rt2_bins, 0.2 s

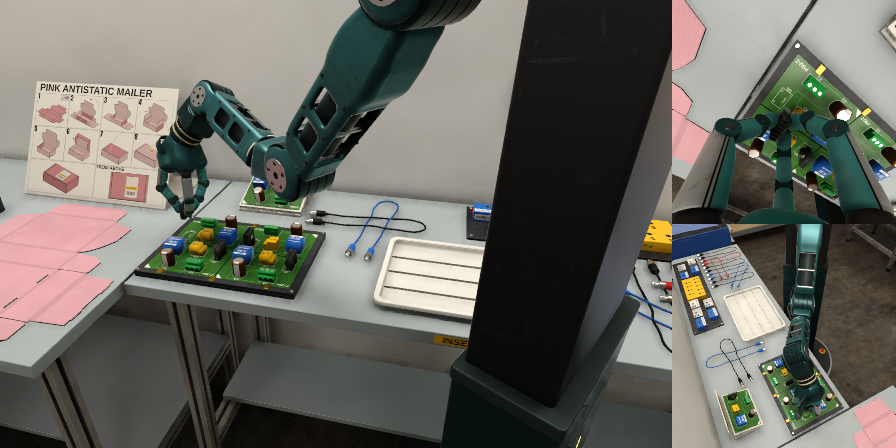R 620 7 88, 7 4 -100, -80 -60 -8, 11, tips 0 -16 152, 11 6 151, -11 6 151. Base. Camera -211 431 534, 60 -64 -49, -73 -68 -1

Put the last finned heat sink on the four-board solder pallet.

0 135 131 109 128 132 114 255 128 128 128 128 128 128 128 128 128 128 128 128
